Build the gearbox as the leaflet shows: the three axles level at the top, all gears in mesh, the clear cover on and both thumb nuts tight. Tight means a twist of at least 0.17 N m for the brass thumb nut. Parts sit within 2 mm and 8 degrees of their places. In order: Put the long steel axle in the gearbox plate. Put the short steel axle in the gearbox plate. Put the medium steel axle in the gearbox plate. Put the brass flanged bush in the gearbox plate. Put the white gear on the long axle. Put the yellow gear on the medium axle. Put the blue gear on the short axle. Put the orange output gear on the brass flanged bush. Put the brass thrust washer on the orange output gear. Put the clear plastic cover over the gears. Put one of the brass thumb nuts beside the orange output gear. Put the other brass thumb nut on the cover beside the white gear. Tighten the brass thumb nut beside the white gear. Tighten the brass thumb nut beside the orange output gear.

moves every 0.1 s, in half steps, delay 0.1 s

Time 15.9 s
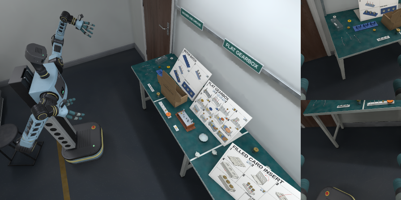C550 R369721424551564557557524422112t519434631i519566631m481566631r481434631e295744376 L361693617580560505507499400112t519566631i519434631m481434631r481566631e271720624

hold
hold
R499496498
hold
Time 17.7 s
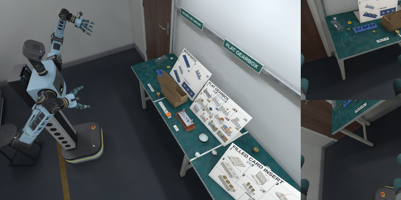C550 R379713442537555575520574436112t519434631i519566631m481566631r481434631e304728374 L361689617580560505507499400112t519566631i519434631m481434631r481566631e272717624

R591500616599548643500e594468506
R601514615605550662500e600484511
R613534607610554681500
R626558594611556698500
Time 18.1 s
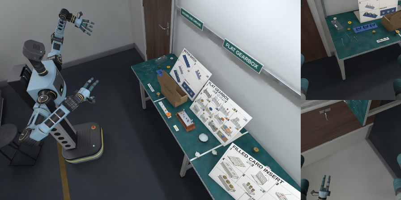C550 R392712461524534591448584483112t519434631i519566631m481566631r481434631e318722374 L361689617580560505507499400112t519566631i519434631m481434631r481566631e272717624

R634588579613556712500
R639616561618558721500e587568529 Le501500502
R638636545627562724500e568588531
R633636523637568721500e550606532
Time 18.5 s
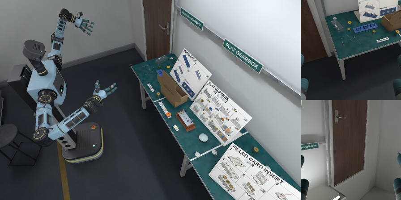C550 R412722475530506595406486531112t519434631i519566631m481566631r481434631e334727378 L361689617580560505507499400112t519566631i519434631m481434631r481566631e272717624

R618616496645574708500
R597586467646580685500
R569566439636584660500
R538560415622584642500
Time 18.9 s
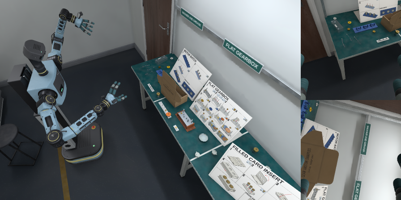C550 R433739477565495576490401502112t519434631i519566631m481566631r481434631e341743383 L361689617580560505507499400112t519566631i519434631m481434631r481566631e272717625

R509566401609580627500e464582520
R482574397595574617500e457574518
R461582401584568606500e455568516
R444584409570562595500e452560515
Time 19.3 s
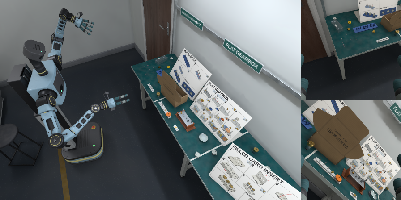C550 R438749463588516545543434439112t519434631i519566631m481566631r481434631e336756386 L361689617580560505507499400112t519566631i519434631m481434631r481566631e272717625

R434580418558556584500e454550513
R432570429546548572500e459538511
R436558443533540559500e465528509
R444544457525530545500
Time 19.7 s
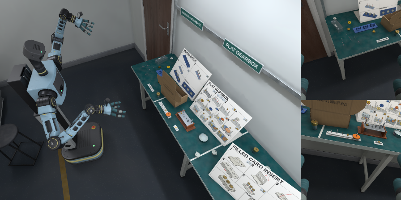C550 R428763448583548528539486409112t519434631i519566631m481566631r481434631e327765388 L361689617580560505507499400112t519566631i519434631m481434631r481566631e272717624

R459530469516522531500
R476516483508512518500
hold
R494502495
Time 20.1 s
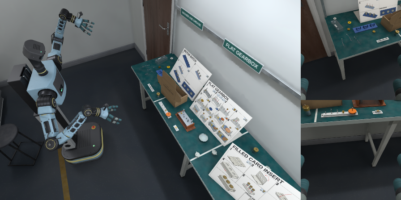C550 R422768444578559524530499404112t519434631i519566631m481566631r481434631e324767388 L361689617580560505507499400112t519566631i519434631m481434631r481566631e272717625

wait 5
R497498499
hold
hold
R497498499
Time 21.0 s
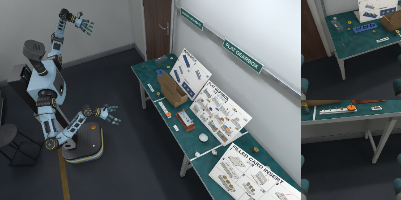C550 R422769443577560523529500404112t519434631i519566631m481566631r481434631e324767388 L361689617580560505507499400112t519566631i519434631m481434631r481566631e272717625

L501500496497500499500
L505502484491504499500
L516504465480508496500
L525504440464514492500
L534504414446518490500
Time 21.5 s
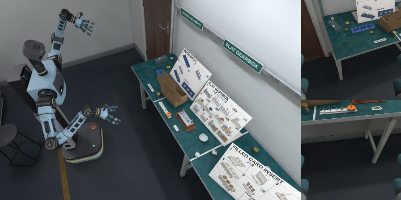C550 R422769443577560523529500404112t519434631i519566631m481566631r481434631e324767388 L362690615580560502506495400112t519566631i519434631m481434631r481566631e272717625

L539500389423522489500
L538492368401526491500
L534478355375528497500
L528460355351526507500
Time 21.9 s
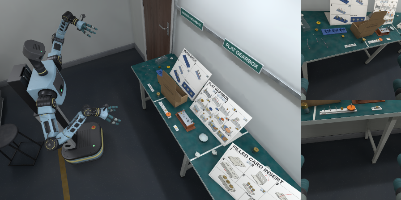C550 R422769443577560523529500404112t519434631i519566631m481566631r481434631e324767388 L368690600582551474495461408112t519566631i519434631m481434631r481566631e273718625

L522438369326524521500
L523420400306522538500
L532412448287518557500
L552422505270514575500
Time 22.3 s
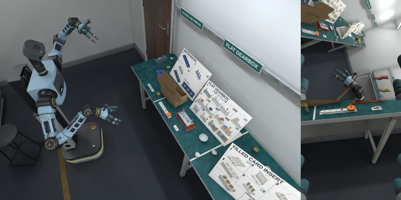C550 R422769443577560523529500404112t519434631i519566631m481566631r481434631e324767388 L373679576572509431495402482112t519566631i519434631m481434631r481566631e274722625

L579456563257510593500
L606518616244504612500
L627606649233500630500
L626702653224494643500
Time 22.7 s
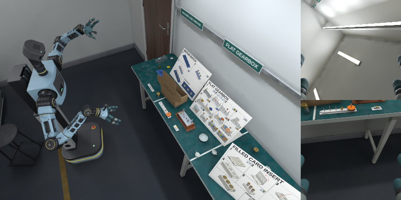C550 R422769443577560523529500404112t519434631i519566631m481566631r481434631e324767388 L385672585578461451536463586112t519566631i519434631m481434631r481566631e275728626

L599770628229488640500e503562497
L557796589246480626500e498560494
L516782550271470604500e493562492
L484744522297462583500e492558488
